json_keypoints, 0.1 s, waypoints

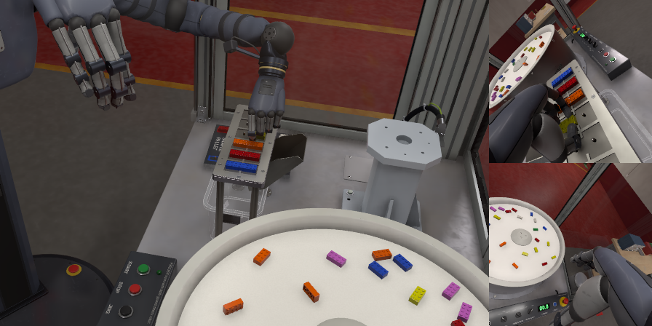R 611 -11 1380, 0 0 -100, 100 0 0, 96, tips 15 -12 123, 21 106 124, 4 106 125, -13 107 122, -28 104 102. L 430 457 970, 4 -7 -100, -60 80 -8, 4, tips 19 -34 107, 19 -60 108, 7 -45 63, -10 -42 56, -22 -42 51. Base. Camera 1146 -297 1721, -55 56 -62, 68 73 6
{"right": {"points": [610.9, -11.3, 1499.6, 552.9, -11.3, 1379.6, 668.9, -11.2, 1379.6], "thumb": [14.9, -12.0, 123.1], "index": [21.1, 105.6, 124.2], "middle": [3.9, 106.3, 125.3], "ring": [-12.5, 106.7, 121.6], "little": [-28.2, 104.3, 102.2]}, "left": {"points": [424.3, 465.4, 1089.9, 422.5, 466.6, 969.4, 436.7, 447.6, 971.3], "thumb": [18.5, -33.5, 106.7], "index": [19.1, -59.6, 108.2], "middle": [6.6, -45.0, 62.9], "ring": [-10.0, -42.2, 56.1], "little": [-22.0, -42.3, 50.8]}, "base": [0.0, 0.0, 0.000]}

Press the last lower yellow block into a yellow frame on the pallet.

{"right": {"points": [610.3, -10.6, 1500.3, 552.3, -10.6, 1380.3, 668.3, -10.6, 1380.3]}, "left": {"points": [425.2, 464.1, 1090.9, 423.6, 465.4, 970.5, 435.7, 449.5, 971.8], "thumb": [20.0, -54.2, 93.8], "index": [22.2, -39.0, 94.2], "middle": [6.7, -44.7, 62.7], "ring": [-10.3, -42.0, 56.4], "little": [-21.5, -41.8, 51.0]}, "base": [0.0, 0.1, 0.001]}
